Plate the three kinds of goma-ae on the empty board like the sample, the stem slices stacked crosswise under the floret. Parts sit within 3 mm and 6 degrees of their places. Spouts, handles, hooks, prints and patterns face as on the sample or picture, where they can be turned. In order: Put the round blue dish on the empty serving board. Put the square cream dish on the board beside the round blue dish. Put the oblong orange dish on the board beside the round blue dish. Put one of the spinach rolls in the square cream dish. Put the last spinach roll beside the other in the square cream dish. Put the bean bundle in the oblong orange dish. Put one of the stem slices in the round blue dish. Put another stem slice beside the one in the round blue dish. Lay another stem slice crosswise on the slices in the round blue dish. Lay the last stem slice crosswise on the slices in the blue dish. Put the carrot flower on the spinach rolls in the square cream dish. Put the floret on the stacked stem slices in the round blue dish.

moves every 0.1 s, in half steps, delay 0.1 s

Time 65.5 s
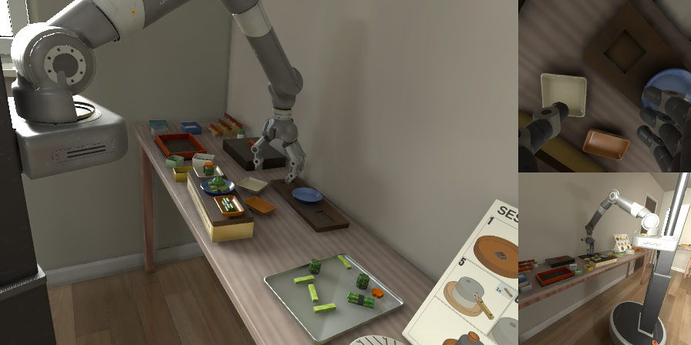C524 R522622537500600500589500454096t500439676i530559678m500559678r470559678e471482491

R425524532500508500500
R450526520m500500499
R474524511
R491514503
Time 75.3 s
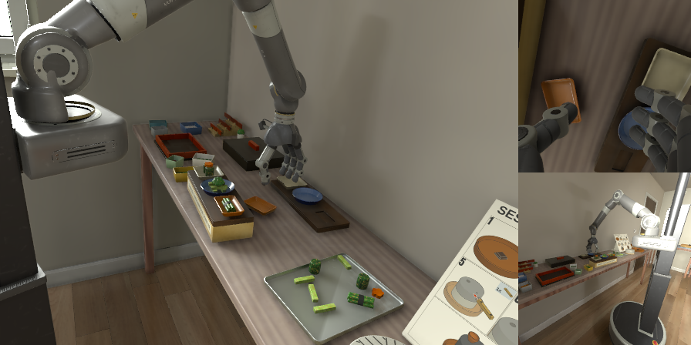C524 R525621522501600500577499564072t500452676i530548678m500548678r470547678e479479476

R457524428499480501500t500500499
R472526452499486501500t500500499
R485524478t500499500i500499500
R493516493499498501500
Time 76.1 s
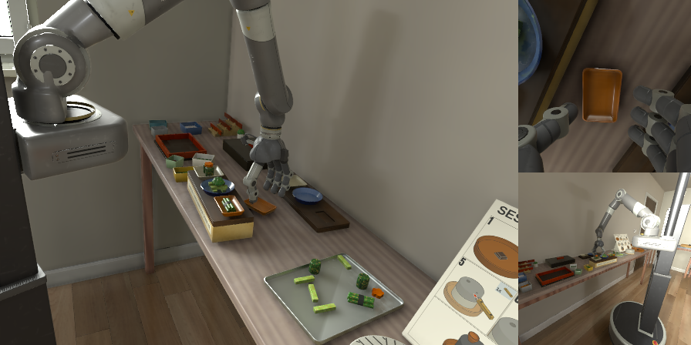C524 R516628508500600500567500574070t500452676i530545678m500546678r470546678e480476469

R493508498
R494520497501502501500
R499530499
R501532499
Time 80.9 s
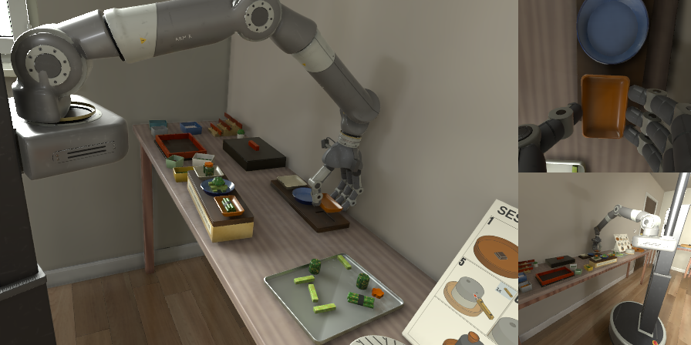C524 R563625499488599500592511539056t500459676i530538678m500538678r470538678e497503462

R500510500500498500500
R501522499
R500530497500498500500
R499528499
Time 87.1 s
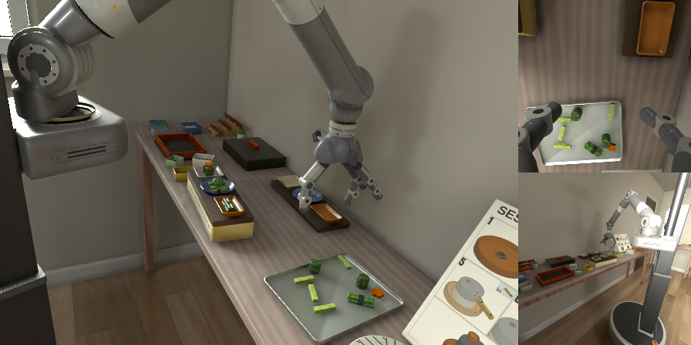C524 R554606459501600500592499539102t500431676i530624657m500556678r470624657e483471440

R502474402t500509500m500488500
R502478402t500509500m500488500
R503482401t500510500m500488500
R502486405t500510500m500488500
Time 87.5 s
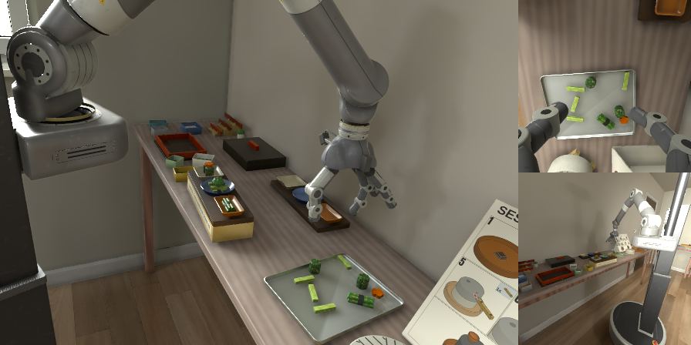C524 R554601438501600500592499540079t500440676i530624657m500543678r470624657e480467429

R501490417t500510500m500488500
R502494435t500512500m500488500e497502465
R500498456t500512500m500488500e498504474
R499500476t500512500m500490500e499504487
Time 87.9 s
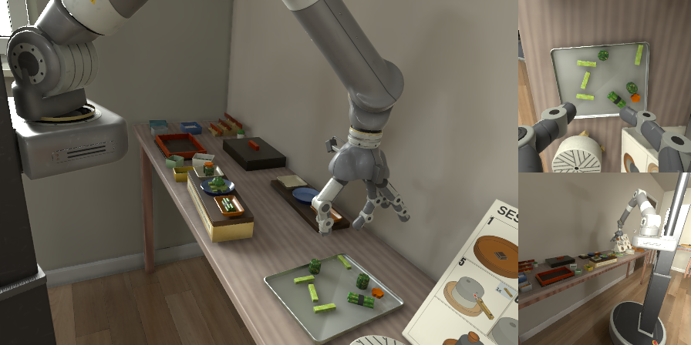C524 R555599421500600500592499539054t500452676i530624657m500529678r470624657e478467420

R500500492t500512500m500495500
Rt500512500m500497500
Rt500512500
Rt500512500
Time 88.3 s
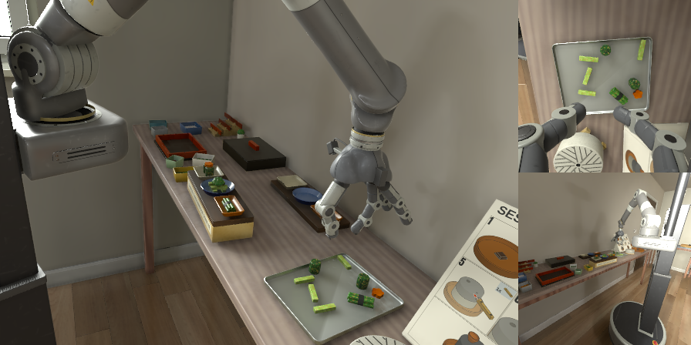C524 R555599419500600500592500539034t500465676i530624657m500522678r470624657e478467418

Rt500502500m500498500
Rt500502499i500498502m500493498r500499502
Rt500501500i500501500m500504500r500501500
R503496503500498500500t500498500m500509500
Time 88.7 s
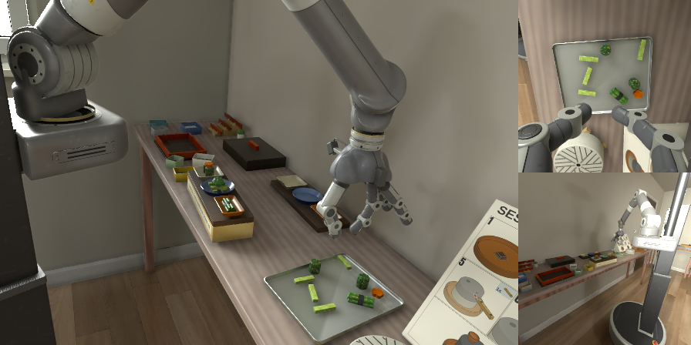C524 R555599419500600500592500539024t500471676i530624657m500518677r470625657e478467419

R508494503500494500500m500511501
R518504508500486500500
R525522512500476500500
R529534514499470501500
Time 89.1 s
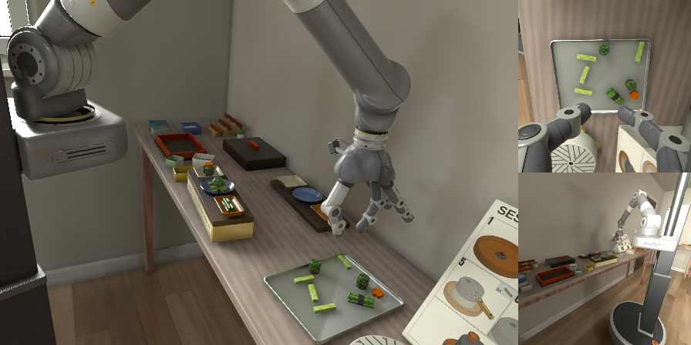C524 R557599420500600500589500546035t500469676i530624658m500528678r470625657e479468418

R531540515500466500500
R528540515500466500500
R525540512499466499500
R526542514499466499500
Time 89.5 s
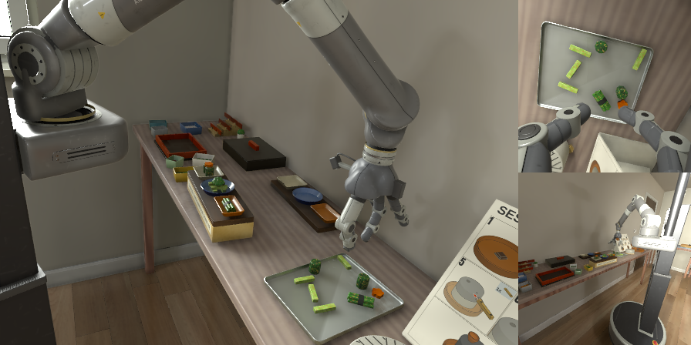C524 R564608423499600500574501567036t500469676i530624658m500528678r470625657e486477418

R526542514501466499500
R524542511501466499500
R524544508499466499500
R521542511499468499500
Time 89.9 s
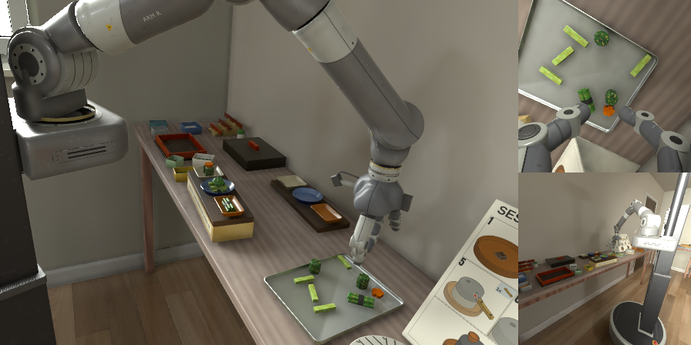C524 R569618425499600500554501584036t500469676i530624658m500529678r470625657e491486417

R517540509500472500500
R510532505501480499500
R504524502500490497500
R503512500499496499500
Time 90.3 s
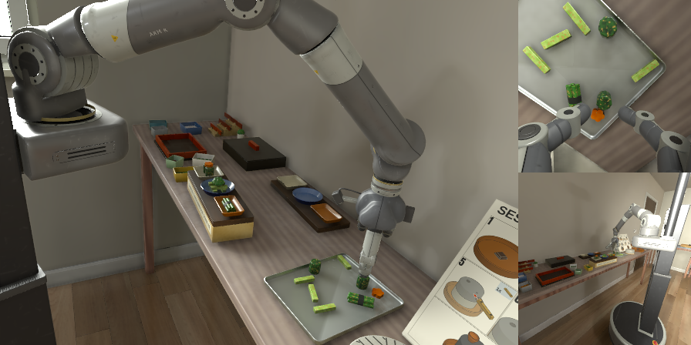C524 R572626427500600500537500593036t500469676i530624658m500529678r470625657e496495417

R501504501500498500500
R500500500
hold
hold
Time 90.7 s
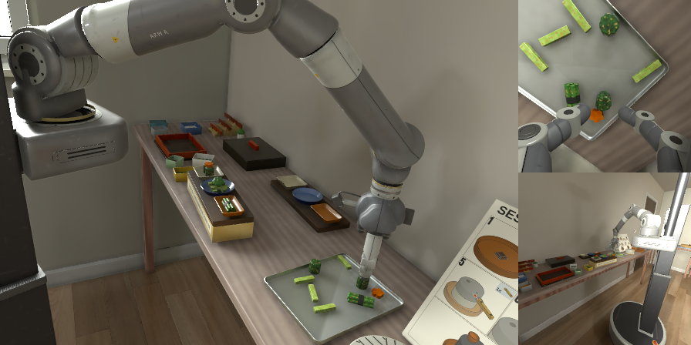C524 R573627427500600500536500593036t500469676i530624658m500529678r470625657e496496417

hold
R500514500
R501528499
R501534499500502500500
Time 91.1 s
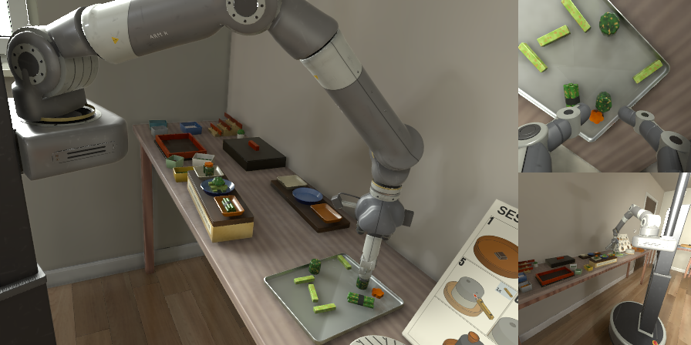C524 R572629427500600500536500593036t500469676i530624658m500529678r470625657e496497417

R500530500
R499522501
R500514500
R500508500
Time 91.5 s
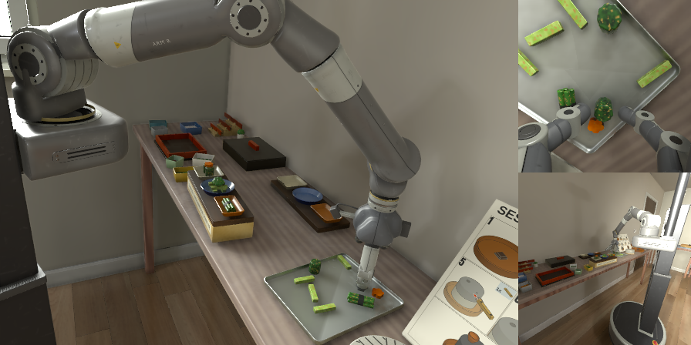C524 R573635427500600500537500593036t500469676i530624658m500529678r470625657e498501417

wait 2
Rt500504500i500501499m500496500
R500500500t500505500m500495500
Rt500505500
Rt500505500m500495500
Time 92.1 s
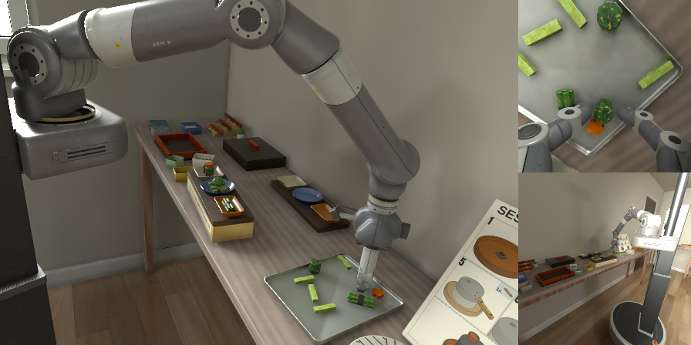C524 R573635427500600500537500593031t500471676i530624658m500526678r470625657e498502417

Rt500505500m500495500
Rt500505500m500495500
Rt500502500m500499500
Rt500502499i500500499m500496498r500498501
Ri500498502r500496503
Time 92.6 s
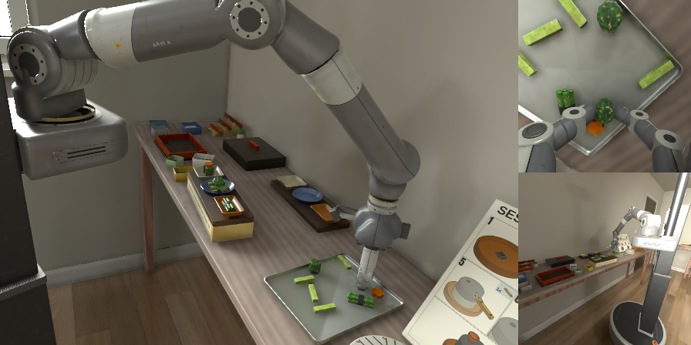C524 R573635427500600500537500593022t500476676i530623658m500522679r470625657e498502417

R500494500t500503499i500497503m500494498r500495504
R500488500i500498501m500496499
R500478500
R499472501i500499501r500503498
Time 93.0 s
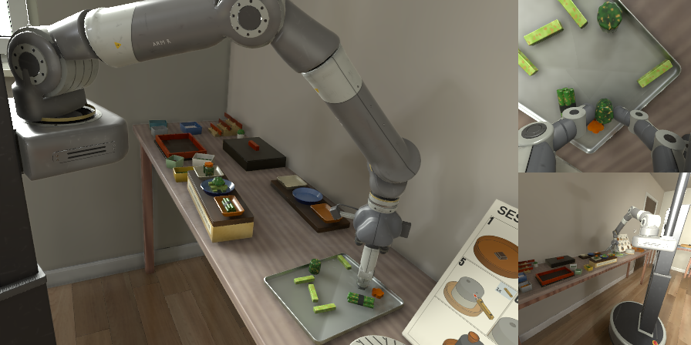C524 R573634427500600500537500593021t500476676i530619662m500521678r470616665e498501417

R500466500i500495504
R500468500
R499480499i500498501m500496499r500501499
Ri500499500
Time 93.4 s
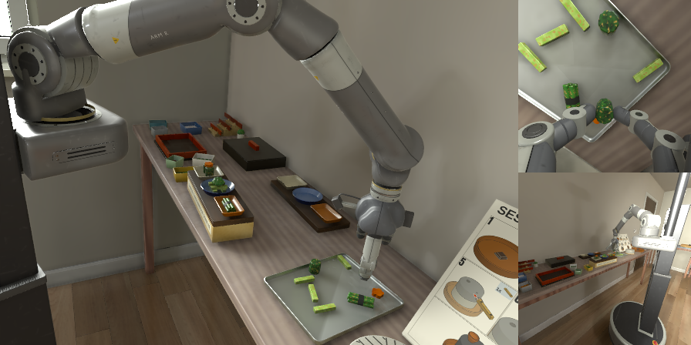C524 R573628427500600500537500593020t500477676i530615665m500521678r470618663e496497417

R500500500i500499500
Ri500498501r500499501
R500498503500498500500
R497488511500496500500
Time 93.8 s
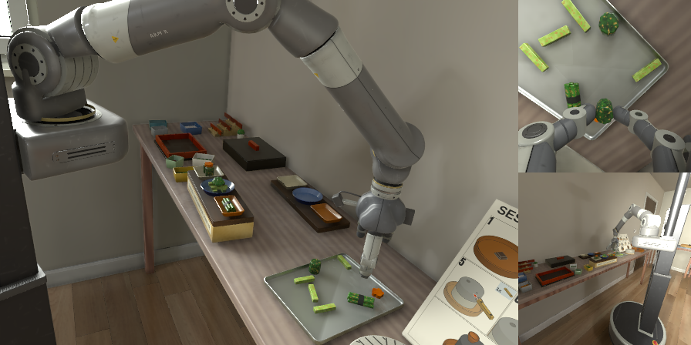C524 R573627427500600500537500593020t500477676i530613666m500520678r470618663e496496417

R494480522500490500500r500500499
R489474546500480500500
R482470569500472500500
R480470581500468500500e491472522
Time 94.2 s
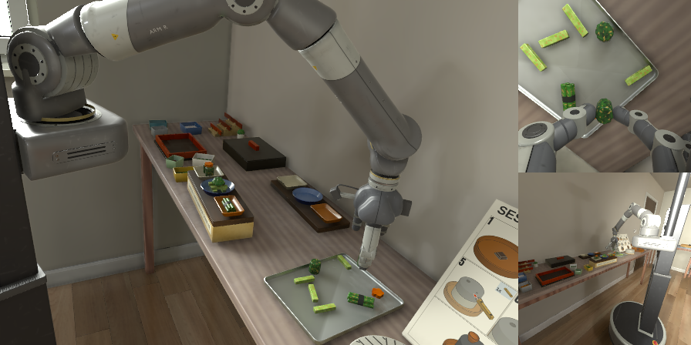C524 R571623432500600500529500596020t500477676i530613666m500520678r470615665e495493419

R478472584500464500500
R478478581500464500500
R479480583500464500500
R478484581500464503500
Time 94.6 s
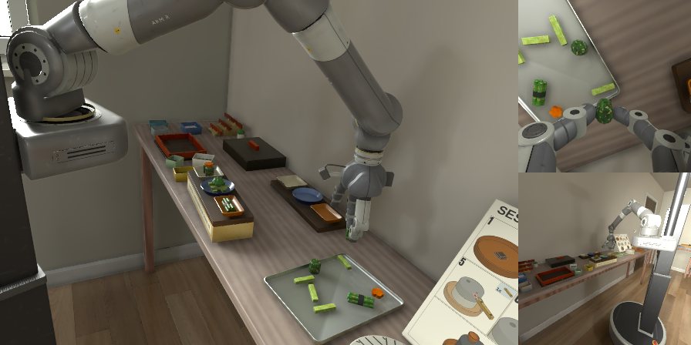C524 R567617450501600500503500600020t500477676i530613666m500520678r470612667e493487425

R479486580501464501500
R481488579500464500500
R481490579500464500500
R479492580501464501500
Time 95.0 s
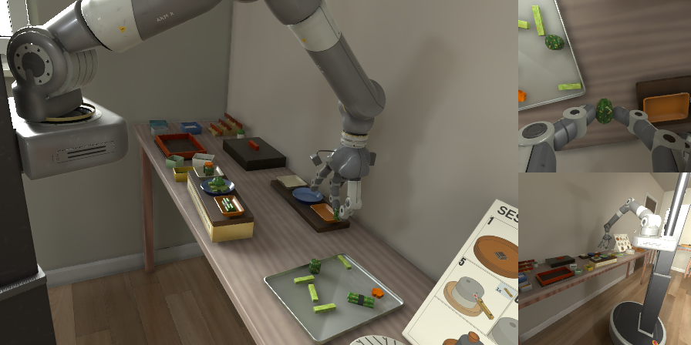C524 R562614468500600500475500597020t500477676i530613666m500520678r470612667e492485432

R479494577501464501500
R482494577500464500500
R481496579500464500500
R481496579500464500500
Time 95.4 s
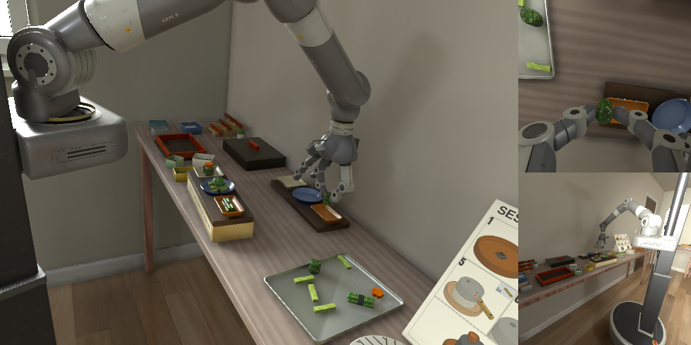C524 R558612485500600500449500586019t500477676i530613666m500520678r470612667e493485440

R479498577501464499500
R479500577501464499500
R481500579500464500500
R480502581500464500500
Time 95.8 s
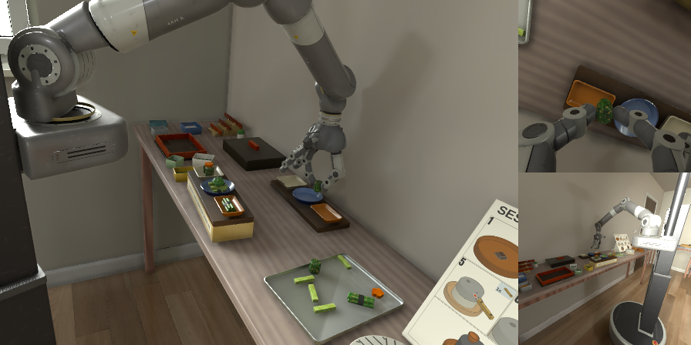C524 R553612502500600500427500569019t500477676i530613666m500520678r470612667e493487448

R479504583500464500500e504524540
R478506581500464500500
R479508583501464499500
R478514584501464499500
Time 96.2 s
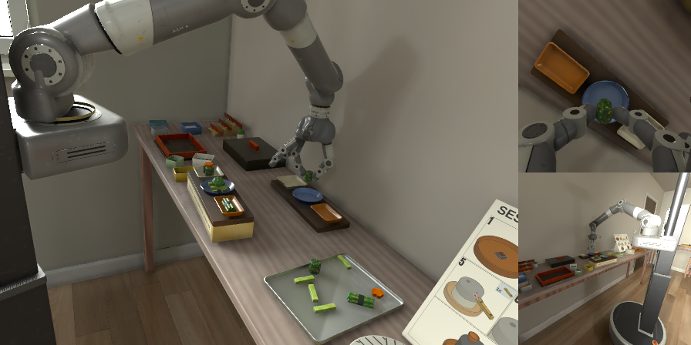C524 R549613521500600500411500546019t500477676i530613666m500520678r470612667e494492457

R478518584500466500500
R481520579500468500500
R482522569501472499500
R487520548501480499500
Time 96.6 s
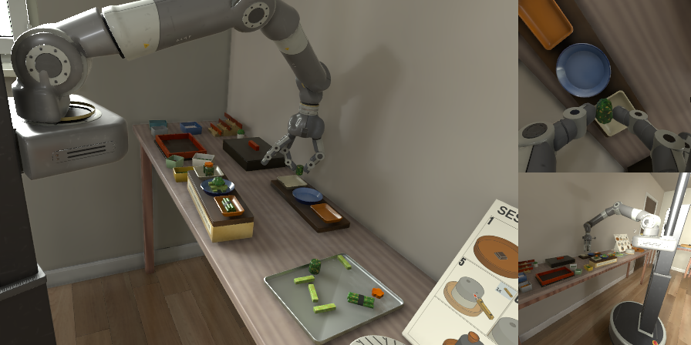C524 R544617539500600500402500521019t500477676i530613666m500520678r470612667e493500469

R493518528500490500500
R497510511500496500500
hold
hold
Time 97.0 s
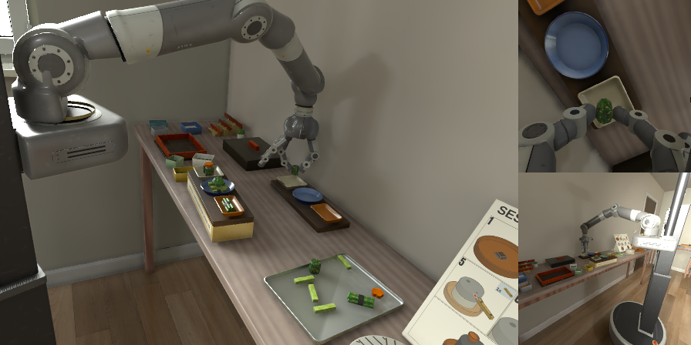C524 R542620546500600500401500511019t500477676i530613666m500520678r470612667e493505475

hold
hold
R503518500
R503534500
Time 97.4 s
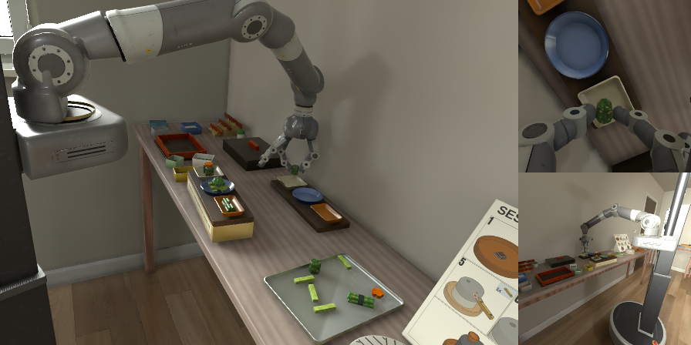C524 R542620546500600500401500511019t500477676i530613666m500520678r470612667e493504474

R501542501
R501538501
R499528499
R499518499
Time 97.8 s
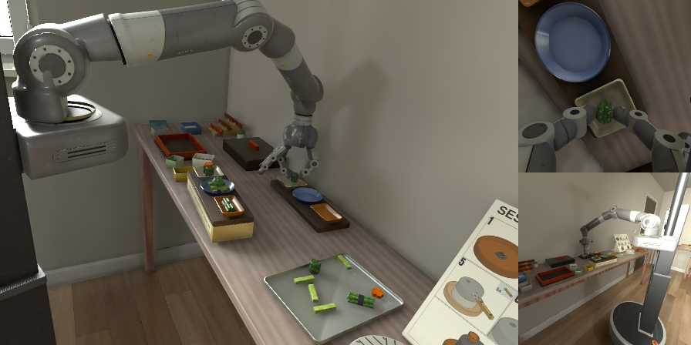C524 R543628546500600500401500511019t500477676i530613666m500520678r470612667e493510476

R501510499
hold
R500500500
hold
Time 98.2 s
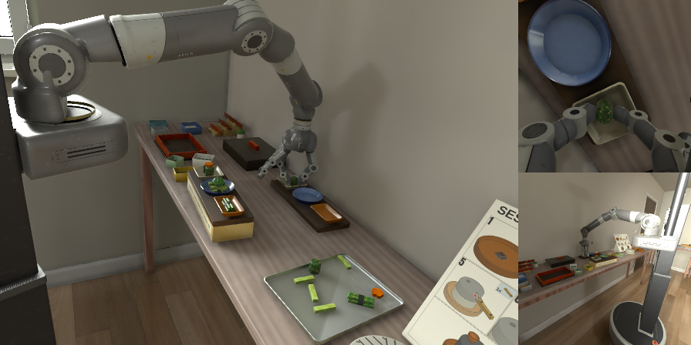C524 R543631546500600500401500511019t500477676i530613666m500520678r470612667e494512476

Rm500498500r500505496
Rt500501500m500499500r500502499
Rt500499500m500501500r500501500
Rt500497500m500502500
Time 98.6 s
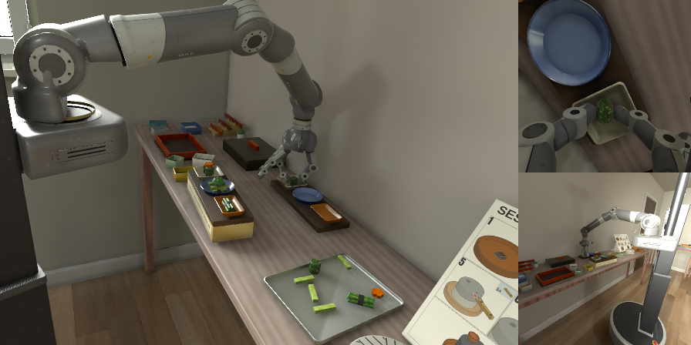C524 R543631546500600500401500511020t500477676i530613666m500520678r470612667e494512476

Rt500496500m500504500
Rt500496500
Ri500503498m500503500r500503498
Ri500507495r500508494
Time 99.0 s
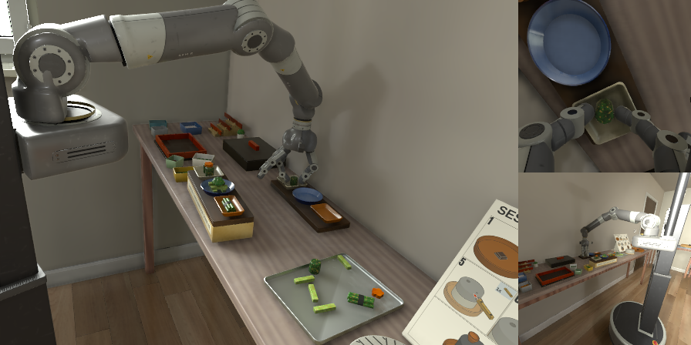C524 R543631546500600500401500511027t500473676i530613666m500524678r470612668e494512476

Rt500499500i500509493r500510492
R500498500i500508494m500501500r500506495
R500496500i500506495r500505495
R500490500r500504496
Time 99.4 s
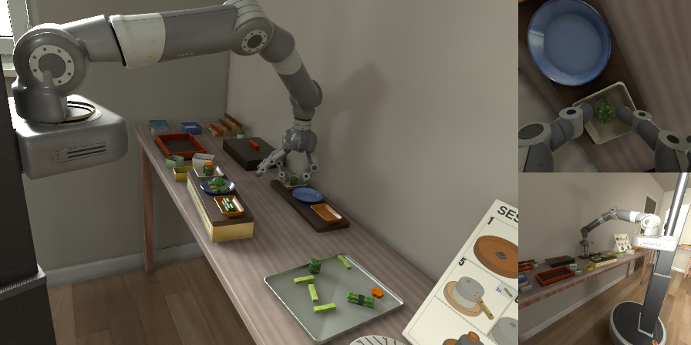C524 R543631546500600500401500511030t500472676i530622659m500525678r470620661e494512476

R500482500r500504496
R500474500
R500470500r500502499
R500470500
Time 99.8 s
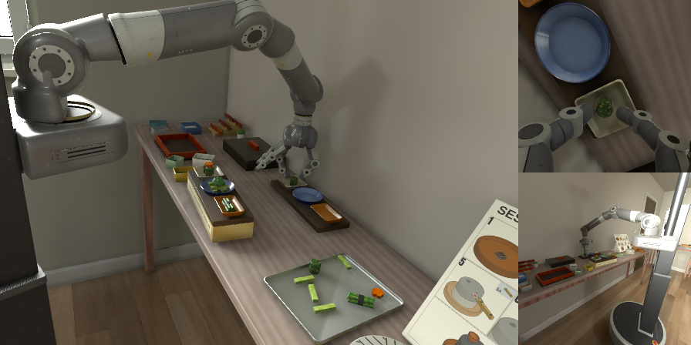C524 R543626546500600500401500511030t500472676i530624657m500526678r470624657e493509476

R499476499
R500486500
Re502502496
R499500501
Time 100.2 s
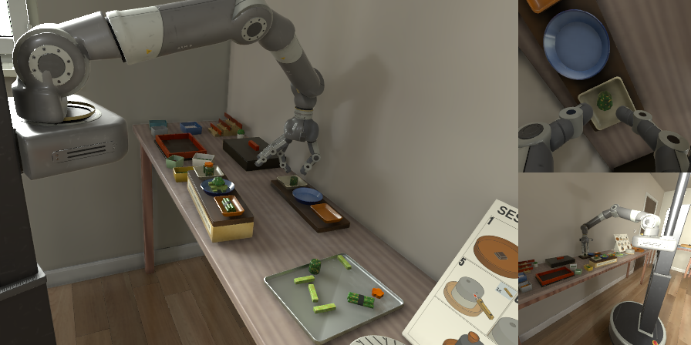C524 R543622546500600500401500511030t500472676i530624657m500526678r470625657e493506475

hold
R500498497500502500500t500497500m500503500
R502490487
R501480472500506500500t500497500
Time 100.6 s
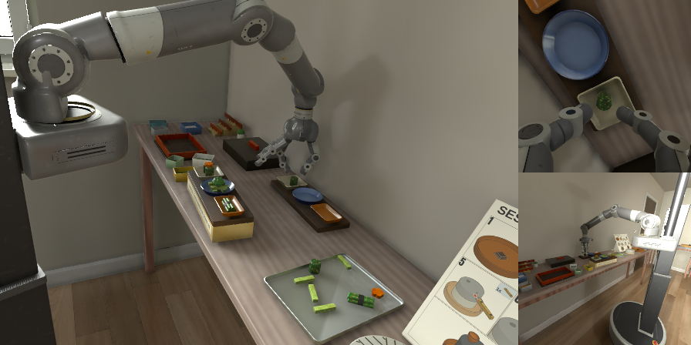C524 R542622546500600500401500512032t500471676i530624657m500527678r470625657e493506474

R502474443500512500500
R503474415500516500500
R503478398500520500500
R503480393500522500500
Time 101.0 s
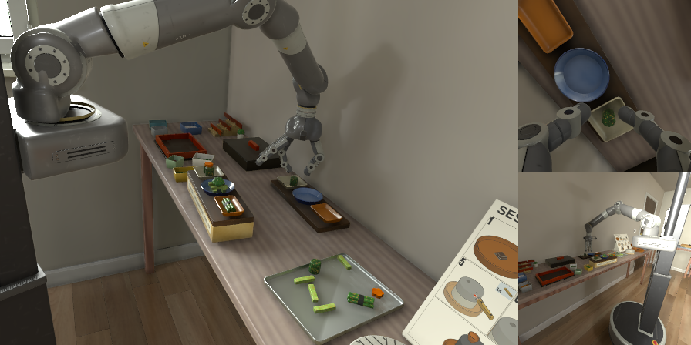C524 R543617532501600500402500521036t500469676i530624657m500528678r470625657e493497466

R505486391499522501500
R503492393500522503500e497466426
R503498390500524503500e497470426
R503498390500524500500e492470433
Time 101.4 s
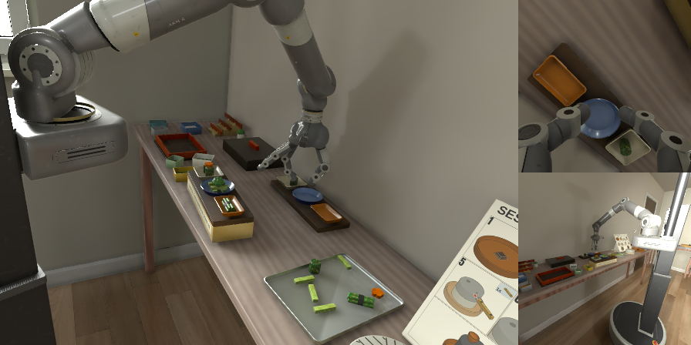C524 R544614508500600500407500538036t500469676i530624657m500528678r470625657e492486449

R503502390500524500500
R503504393499524501500
R505506391499524501500
R505510391499524501500
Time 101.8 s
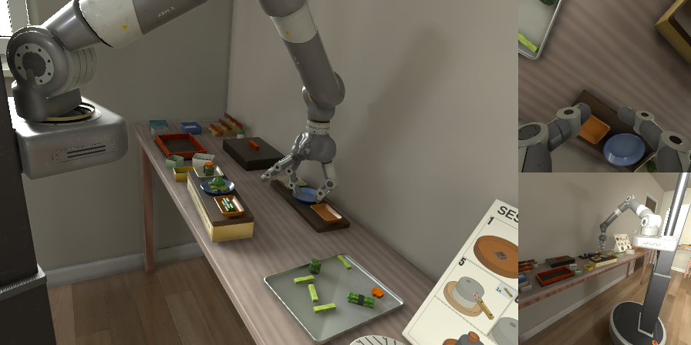C524 R545615484500600500416500554036t500469676i530624657m500528678r470625657e490480435

R502514391500524500500
R503516393500522500500
R503522393500522500500
R503526395500522500500
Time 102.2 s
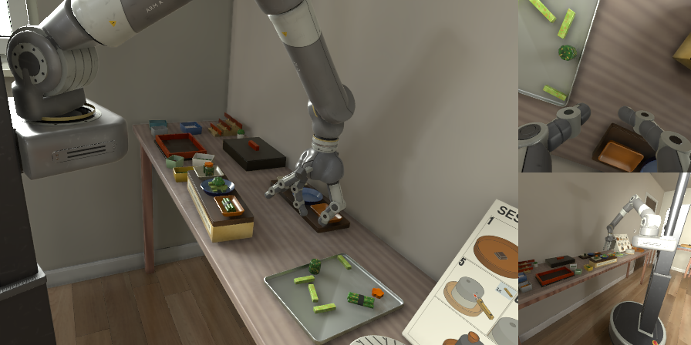C524 R546618460500600500427500568036t500469676i530624657m500528678r470625657e488478423

R503530404499520501500
R503530421499516501500
R503526445499510499500
R501520469499506499500
